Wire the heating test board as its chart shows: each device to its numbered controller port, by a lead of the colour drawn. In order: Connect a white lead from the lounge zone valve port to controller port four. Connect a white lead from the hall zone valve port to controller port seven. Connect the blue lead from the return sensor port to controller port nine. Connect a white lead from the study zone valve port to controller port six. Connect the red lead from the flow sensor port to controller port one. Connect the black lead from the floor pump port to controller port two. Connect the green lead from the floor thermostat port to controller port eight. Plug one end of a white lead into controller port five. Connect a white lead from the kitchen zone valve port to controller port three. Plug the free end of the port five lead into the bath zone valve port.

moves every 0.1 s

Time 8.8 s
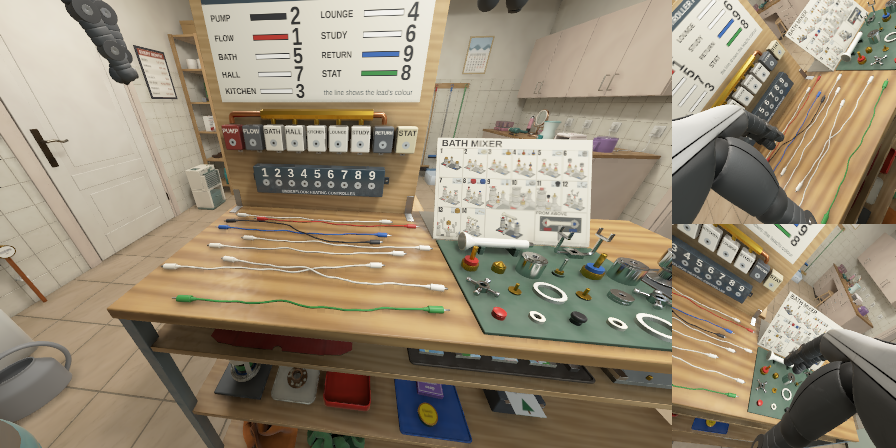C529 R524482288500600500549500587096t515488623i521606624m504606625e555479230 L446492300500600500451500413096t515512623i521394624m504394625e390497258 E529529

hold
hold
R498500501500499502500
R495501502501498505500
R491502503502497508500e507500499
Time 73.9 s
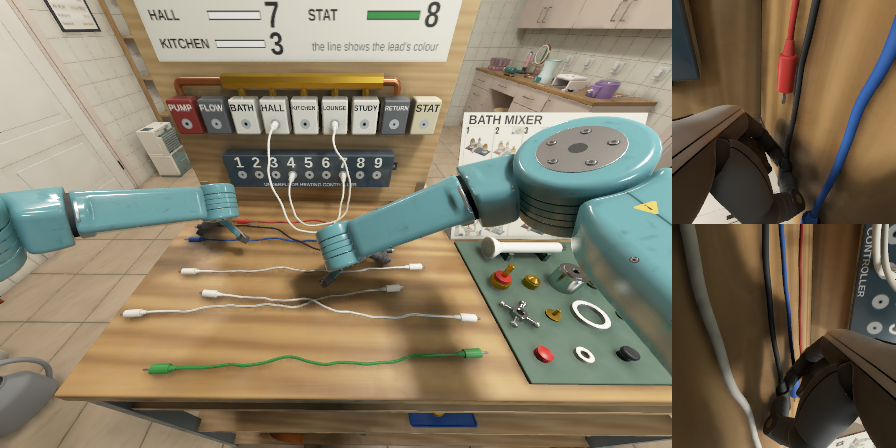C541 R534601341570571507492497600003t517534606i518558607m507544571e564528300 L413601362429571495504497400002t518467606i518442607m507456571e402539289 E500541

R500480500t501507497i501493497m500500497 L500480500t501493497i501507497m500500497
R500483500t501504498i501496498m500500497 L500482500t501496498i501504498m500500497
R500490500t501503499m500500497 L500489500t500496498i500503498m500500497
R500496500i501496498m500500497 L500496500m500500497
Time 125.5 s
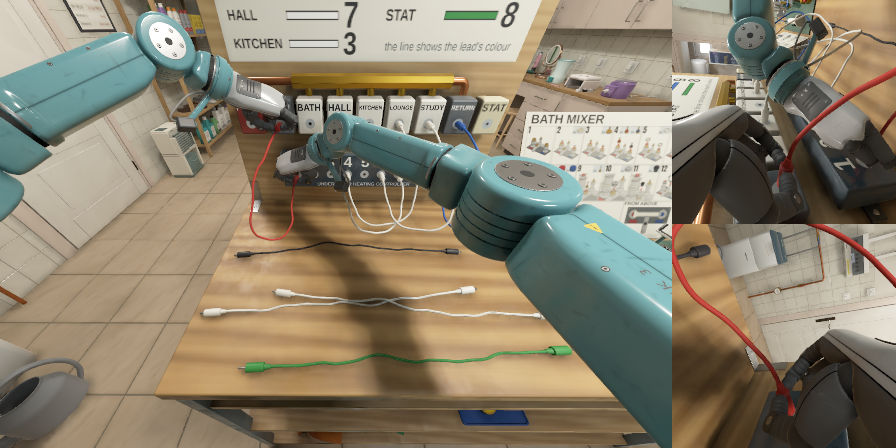C541 R477575378488582555401488498002t519535606i518558608m507546562e551537300 L472542379509575565400509503003t517466606i519442608m506454562e410525292 E500541

Lt503478486i504520486
hold
Rt502521487i504480486
hold
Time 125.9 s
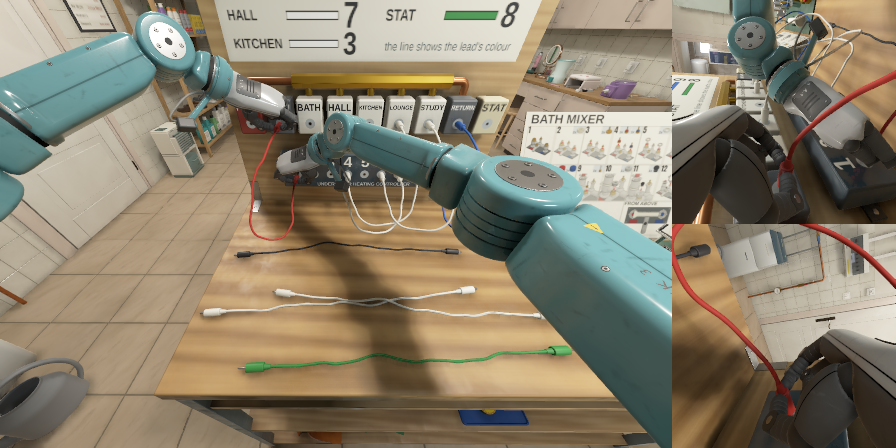C541 R477575379488582555401488498002t519535606i519558608m507546562e551537300 L472542379509575566400509503002t517466606i519442608m506454562e410525292 E500541

hold
R502500503502500500500
R502500503505500500500 L501501502
R502500504505501500500 L501501503
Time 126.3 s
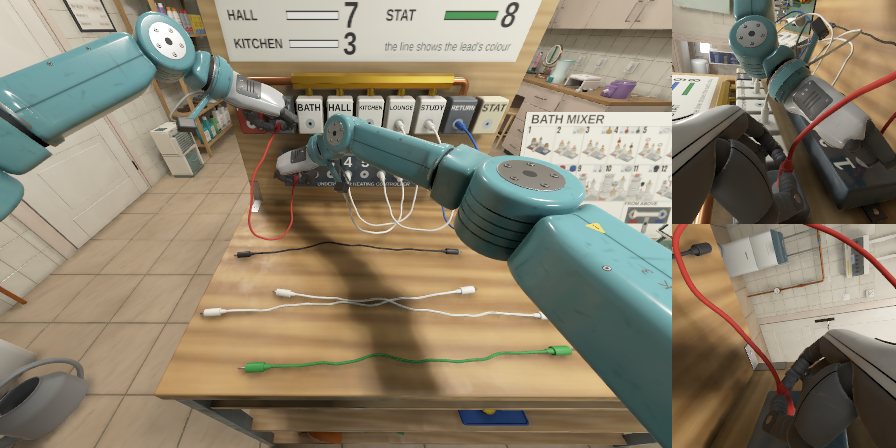C541 R477575379488581558401488497002t519535606i518558608m507546562e552537300 L472542379509575566400509503002t517466606i519442608m506454562e410525292 E500541

R502500506503501501500 L501501505
R503499508 L500501507
R503500509501500500500 L500502509
R504499508 L500502507
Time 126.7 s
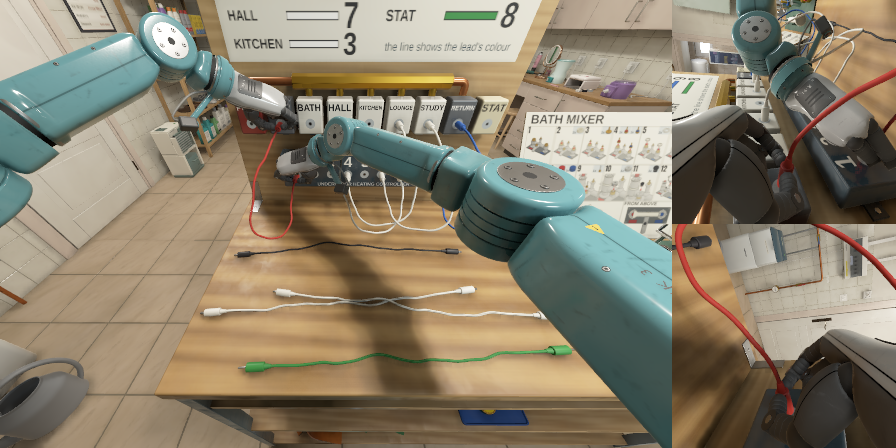C541 R477575380488579560401487496002t520535606i518558608m507546562e552538300 L472542381509575565400509503003t517466606i519442608m506454562e412525293 E500541

hold
R504501507 L499503506
hold
hold
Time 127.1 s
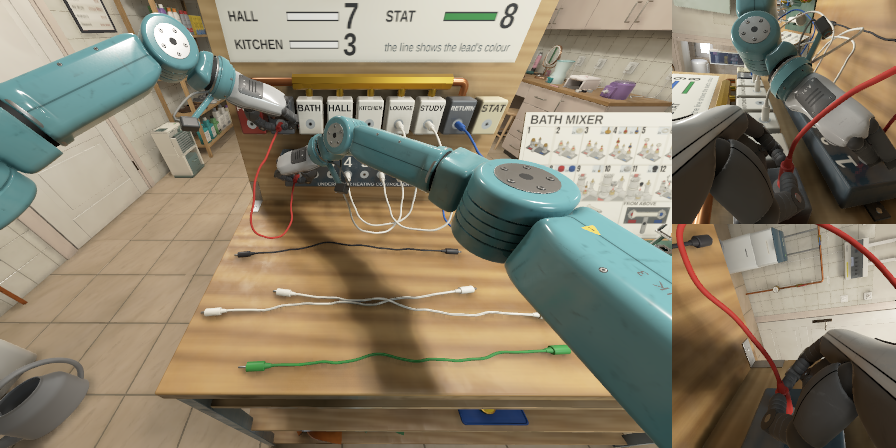C541 R477575380488579560401488496002t520535606i519558608m507546562e551538300 L472542381509575566400509503003t518466607i519442608m506454562e412525293 E500541

R505500508 L498502507
R506500509 L497502508
R506500511 L497503511
R506501513t499521486 L497504513
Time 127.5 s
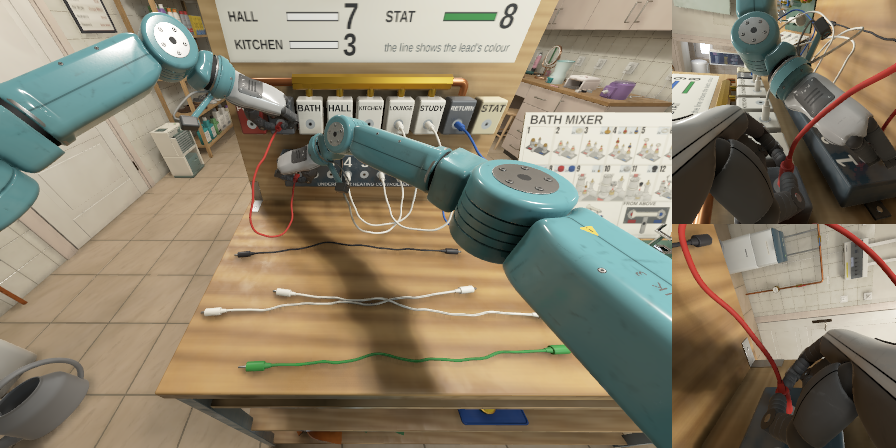C541 R477574381487579560401488496002t521535606i519558608m507546562e550538300 L472542382509575565400509504003t518466606i519442608m506454562e413525294 E500541

R506501512
R506501511t499520487
hold
hold
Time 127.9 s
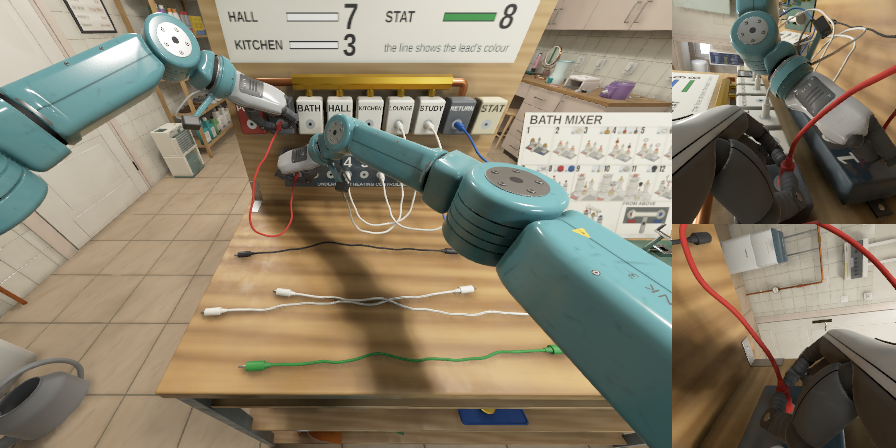C541 R477575382487579560401488496001t521535605i519558608m507546562e548539300 L472542383509575566400509504003t519466606i519442608m506454562e414525294 E500541

hold
R507501511
R508501512
R508501511
